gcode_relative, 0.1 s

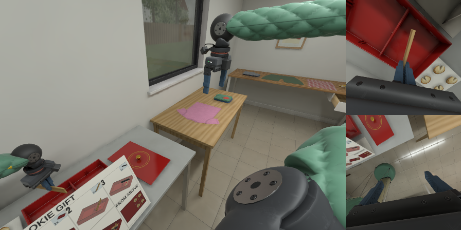R 414 -595 1386, 0 0 -100, 0 -100 0, 110. L 816 55 957, 0 0 -100, -55 84 0, 4. Base. Head -45 30. Camera 125 -68 1589, 61 -60 -51, -70 -71 0

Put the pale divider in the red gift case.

T2 G91 G1 X-2.9 Y-23.9 Z0.6 A0.0 B0.0 C-3.2 S0.0
